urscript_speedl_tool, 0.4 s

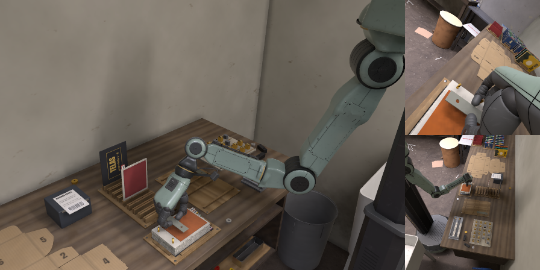R -69 837 919, 1 100 2, -69 2 -72, 8, tips 22 36 129, 24 73 130, 8 53 80, -13 50 71. Base. Camera 899, 2 48 88, 100 -3 0

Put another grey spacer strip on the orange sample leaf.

speedl(in_tool([0.022, 0.030, -0.003, -0.01, -0.01, -0.01]), a=5)
rq_move(255)
set_thumb([0.000, 0.000, 0.000])
set_index([0.000, 0.000, 0.000])
set_middle([0.000, 0.000, 0.000])
set_ring([0.000, 0.000, 0.000])
set_base([0.000, 0.000, 0.000])
